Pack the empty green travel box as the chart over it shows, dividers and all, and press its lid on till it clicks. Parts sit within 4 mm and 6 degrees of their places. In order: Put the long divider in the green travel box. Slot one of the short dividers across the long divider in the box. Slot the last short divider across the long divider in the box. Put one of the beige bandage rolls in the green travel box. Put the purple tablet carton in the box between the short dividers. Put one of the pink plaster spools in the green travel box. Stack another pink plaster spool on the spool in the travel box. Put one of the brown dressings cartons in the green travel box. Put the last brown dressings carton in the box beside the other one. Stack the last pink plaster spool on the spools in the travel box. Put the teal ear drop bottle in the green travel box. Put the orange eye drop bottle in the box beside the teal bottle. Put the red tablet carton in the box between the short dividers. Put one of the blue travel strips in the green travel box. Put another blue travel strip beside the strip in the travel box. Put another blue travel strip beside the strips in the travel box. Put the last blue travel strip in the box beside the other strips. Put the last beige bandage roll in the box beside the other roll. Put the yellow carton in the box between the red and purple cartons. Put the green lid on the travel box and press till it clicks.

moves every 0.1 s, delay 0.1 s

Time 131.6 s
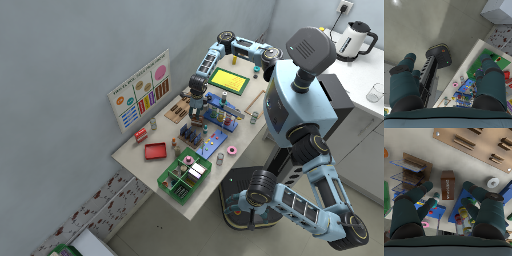C556 R511775456500600499530500595053t519466631i519534631m481535631r481465631e551713522 L548721308500600501403500526112t519566631i519434631m481434631r481566631e613700286

R501500501
hold
hold
R501500500
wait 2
R501510500t500505500i500495500m500495500r500505500
R501519500
R501524501t500505500i500495500m500495500r500505500
R501520501i500496500m500496500r500504500
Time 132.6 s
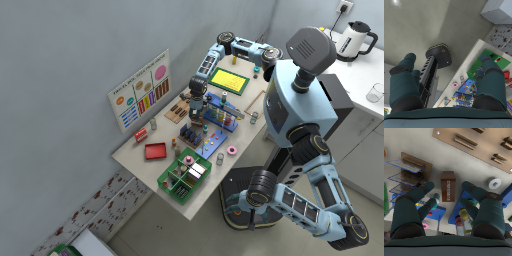C556 R511778456500600500530500595046t519469631i519532631m481532631r481468631e550714521 L548721308500600501403500526112t519566631i519434631m481434631r481566631e613700286

R501513501t500511498i500484496m500483496r500516496
Rt500504500i500494499m500494499r500506499
Rt500499501i500502501m500502501r500498501
Rt500495501i500506502m500506501
Rt500497500r500495501
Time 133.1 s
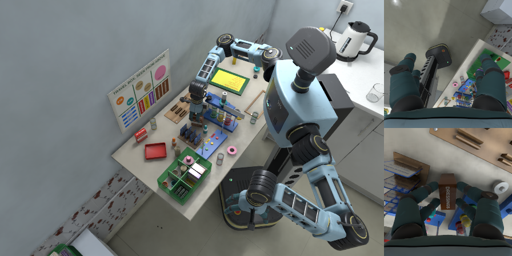C556 R511784456500600500530500595032t519475631i519524630m481524630r481476630e551716521 L548721308500600501403500526112t519566631i519434631m481434631r481566631e613700286

Rt500506500i500495500m500494500r500505500
Rt500512500i500488500m500488500r500512500
Rt500512500i500488500m500488500r500512500
Rt500500499i500497499m500498499r500502499
Rt500503498i500492497m500493497r500506497
